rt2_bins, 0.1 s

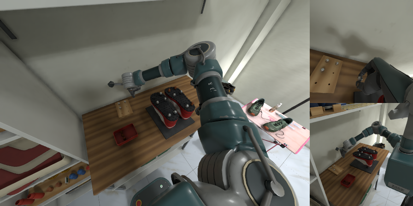R 642 -173 168, 1 -1 -100, 91 -42 1, 5, tips 15 32 124, 16 58 126, 6 45 63, -10 43 56, -22 42 51. Base. Head -30 49. Camera 122 -43 676, 57 -33 -76, -50 -87 0

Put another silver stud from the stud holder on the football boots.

0 118 118 140 128 129 133 255 128 128 128 128 128 128 128 128 128 128 128 128 128 128 128 128 128 128 128 128
